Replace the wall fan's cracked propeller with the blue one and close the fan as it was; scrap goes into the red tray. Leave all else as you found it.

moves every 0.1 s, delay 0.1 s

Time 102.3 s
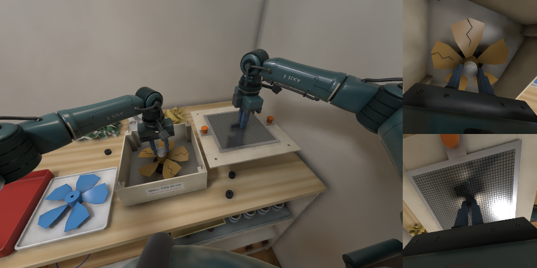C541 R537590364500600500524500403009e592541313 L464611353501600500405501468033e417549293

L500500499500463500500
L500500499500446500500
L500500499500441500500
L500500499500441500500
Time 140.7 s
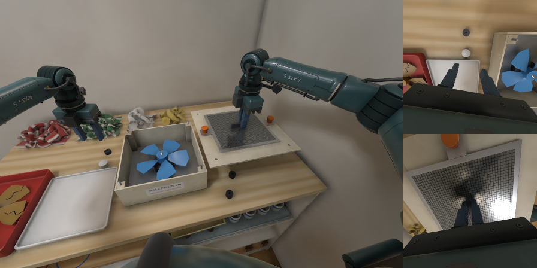C541 R537590364500600500524500403009e592541313 L402600355500600500600500505050e394547280

L498537500500492501500
L501524500
L500511500
L500504500
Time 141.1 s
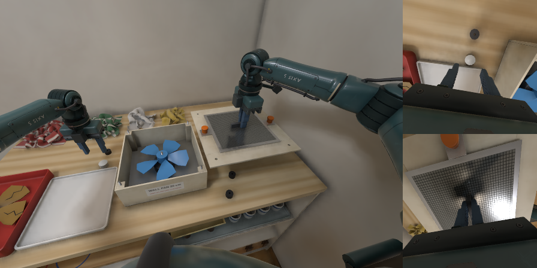C541 R537590364500600500524500403009e592541313 L401614355500600500599501515050e395552280

hold
hold
hold
hold
L500505499
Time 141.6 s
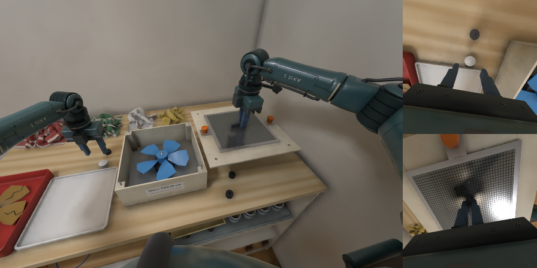C541 R537590364500600500524500403009e592541313 L401614355499600500599501514050e395552280

L500512499
L500521499500499499500
L501528500
L501528499500500500500
